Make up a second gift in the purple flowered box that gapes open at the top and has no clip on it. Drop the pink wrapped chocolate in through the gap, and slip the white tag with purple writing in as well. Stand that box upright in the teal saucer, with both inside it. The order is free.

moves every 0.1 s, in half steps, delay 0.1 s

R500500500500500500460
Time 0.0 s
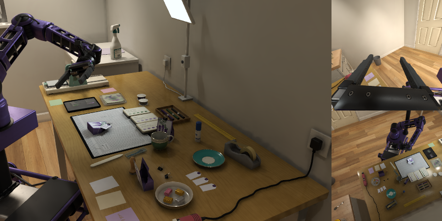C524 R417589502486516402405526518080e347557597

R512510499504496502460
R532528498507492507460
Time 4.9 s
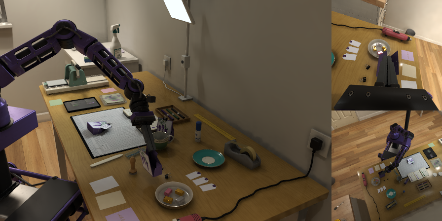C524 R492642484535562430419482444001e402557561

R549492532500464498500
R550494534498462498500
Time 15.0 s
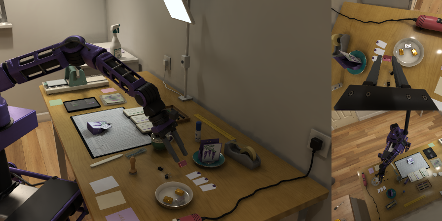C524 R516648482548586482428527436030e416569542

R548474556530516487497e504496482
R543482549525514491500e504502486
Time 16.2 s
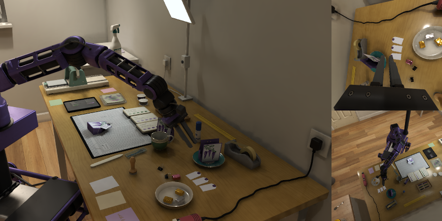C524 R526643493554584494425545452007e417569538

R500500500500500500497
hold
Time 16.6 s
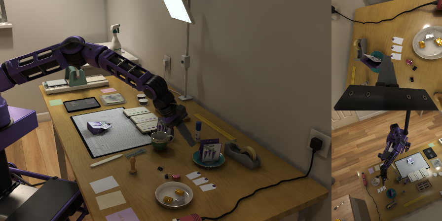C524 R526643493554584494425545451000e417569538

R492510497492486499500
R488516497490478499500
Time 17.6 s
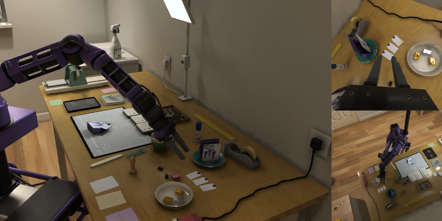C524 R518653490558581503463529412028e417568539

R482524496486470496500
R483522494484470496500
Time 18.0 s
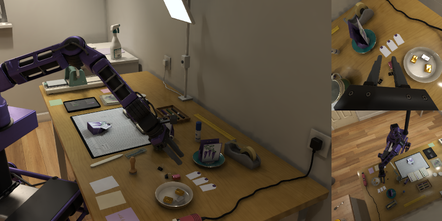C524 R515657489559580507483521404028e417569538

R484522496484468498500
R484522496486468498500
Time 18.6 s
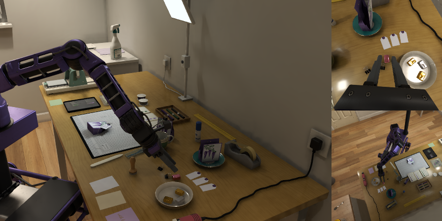C524 R509664488558580514518504402028e418571535

R492510499494486499500
R496504498496494500500
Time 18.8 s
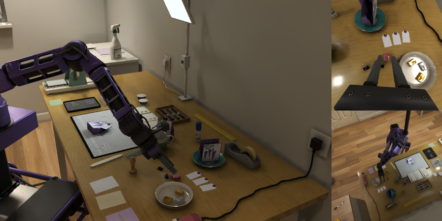C524 R508666488557581516526500403028e419573534

hold
hold
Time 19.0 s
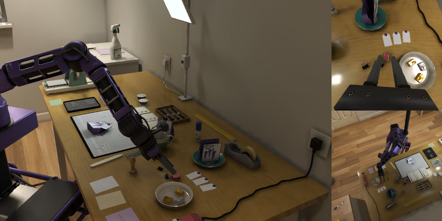C524 R508666488557581515526500404028e419573534

R508516501500498500500
R516530502500496500500
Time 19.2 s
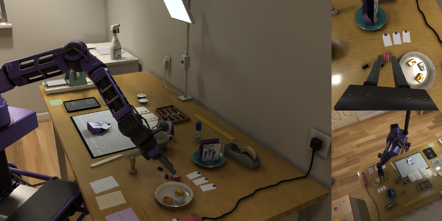C524 R508666487557581515527500404028e419573534

R516532502
R512522501500498500500
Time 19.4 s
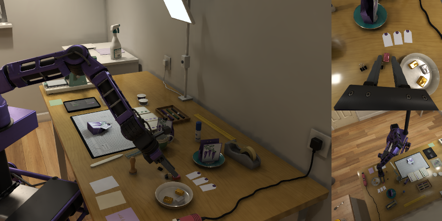C524 R510671488556581516528500404028e420576533

R510520503
R508518503
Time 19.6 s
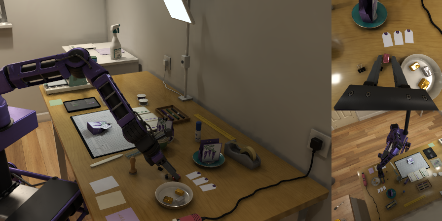C524 R511673488556581517529500404028e421580532

R504510502
hold
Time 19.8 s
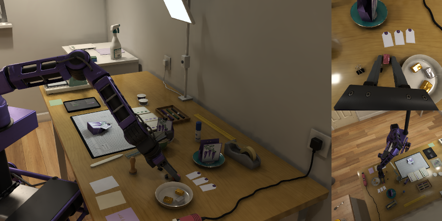C524 R512675488556581517529500404028e421581532

hold
R500500500
R500500500500500500497
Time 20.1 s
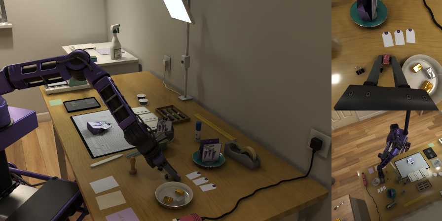C524 R512675488556581517529500404028e421581532

hold
R500500500500500500497
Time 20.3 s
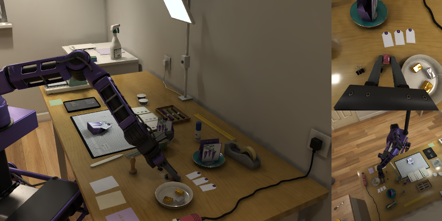C524 R512675488556581517529500404025e421581532

hold
R500500500500500500497
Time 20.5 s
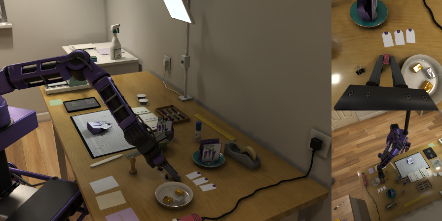C524 R512675488556581517529500404022e421581532

hold
R500500500500500500497
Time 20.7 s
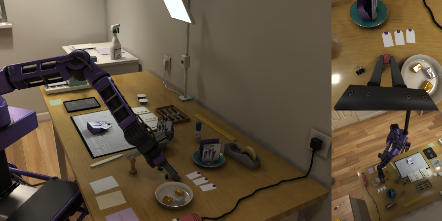C524 R512675488556581517529500404019e421581532

hold
R500500500500500500497
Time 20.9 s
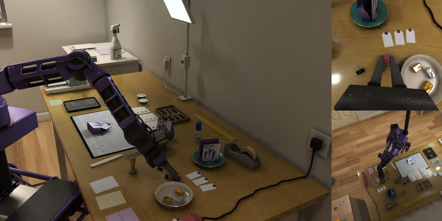C524 R512675488556581517529500404017e421581532

hold
R500500500500500500497
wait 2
R500480500
R502456500e494468499
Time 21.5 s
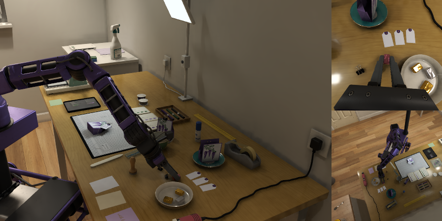C524 R512673488556581517529500404017e421580532

R509434507
R519424512502502498500
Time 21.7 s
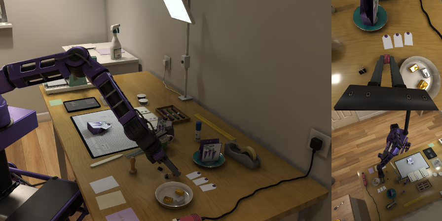C524 R513666489556581517529500404017e420575532

R535426528502504496500
R550434538501506494500
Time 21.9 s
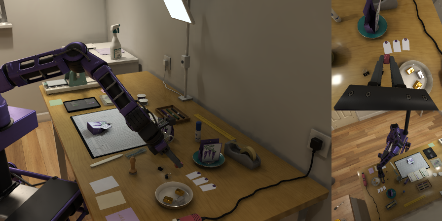C524 R516658491558580517527500404017e419572534

R559442547501506492500
R563448548501506492500
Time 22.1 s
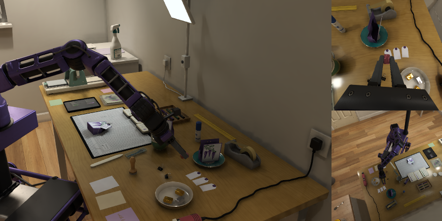C524 R521653495560579516526500403017e418572535

R567454550503506492500e502508504
R568462554503506490500e504512500
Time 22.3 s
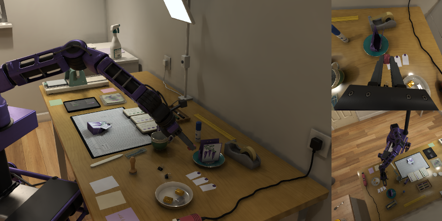C524 R528648501562577515524500403017e418572537

R567470550501508490500
R561480547501506492500
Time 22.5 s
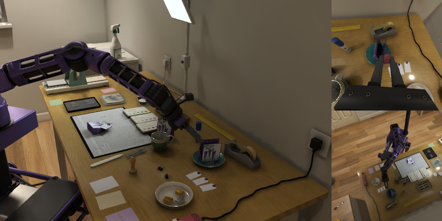C524 R537643508566574513520500402017e419575537

R546490536501504494500
R532494522503504494500
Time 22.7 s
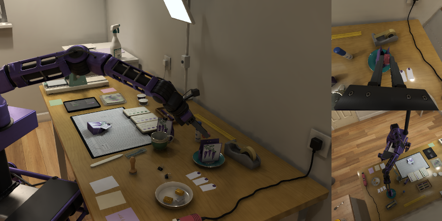C524 R543642512567573512519500402017e420579537

R517496512
hold
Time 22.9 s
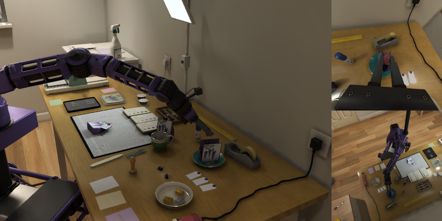C524 R545641513568572513518500402017e420580536

hold
R500500500
R500502500
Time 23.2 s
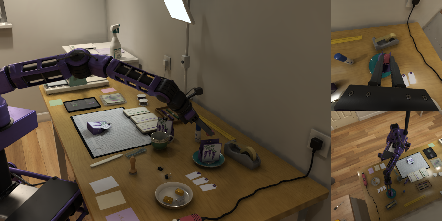C524 R545641513568572512518500402017e420580536

R502516500
R504530500
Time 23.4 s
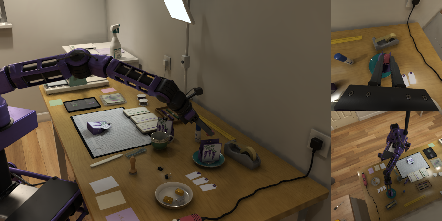C524 R545642513569572512518500402017e420580536

R502534500500498500500
R500528500
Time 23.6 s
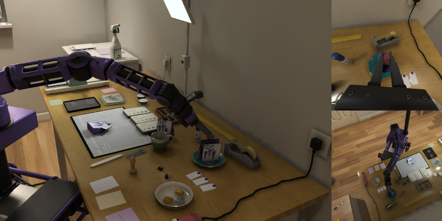C524 R545646513568572513518500402017e421582536

R500518500
hold
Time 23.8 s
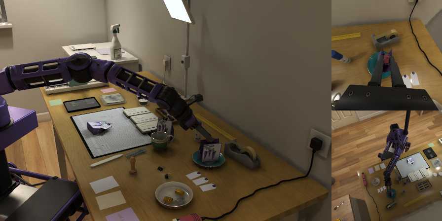C524 R545649513568572513519500402017e421584535

hold
hold
R500500500500500500513
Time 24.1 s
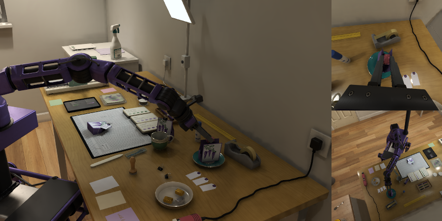C524 R545649513568572513519500402017e421584535

hold
hold
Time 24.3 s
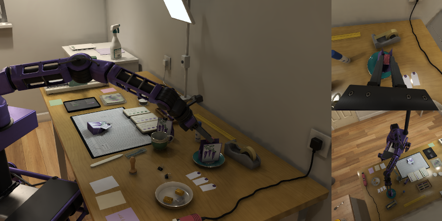C524 R545649513568572513519500402031e421584535

hold
hold
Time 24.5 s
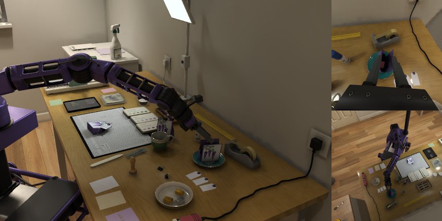C524 R545649513568572513519500402030e421584535

hold
R492476499500500500497
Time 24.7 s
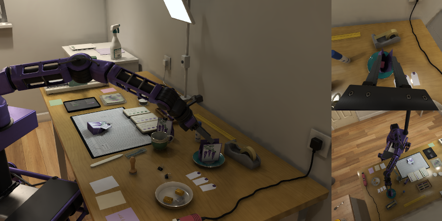C524 R545649513568572513519500402030e421584535

R480456502502500502500e488456515
R452460517509496509497e481438522
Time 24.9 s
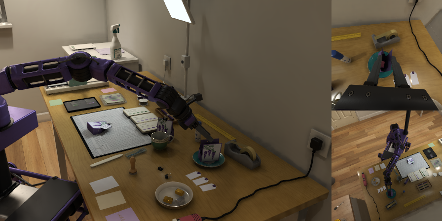C524 R543644514568572513518501402027e420580537

R424486531518492516500e475434527
R407504541524490519497
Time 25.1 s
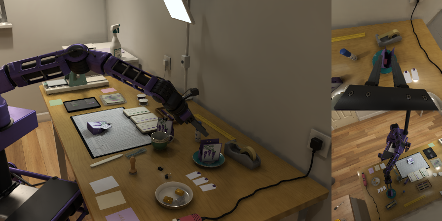C524 R535642517564574520521508403024e417572540

R400520545525488523500
R400526547527488523497
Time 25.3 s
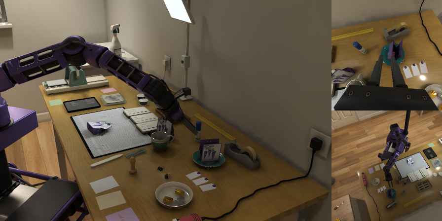C524 R524644521557577530524519405021e415567543

R400526549527488523500e486480520
R400526547527488523497
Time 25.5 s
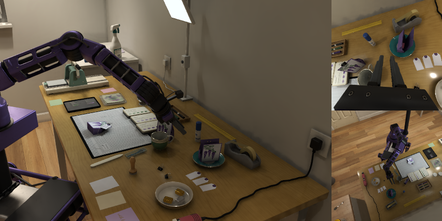C524 R514646527549577540525531408018e413564545

R400526547527486525500e490494517
R398524544527488525497e494502517
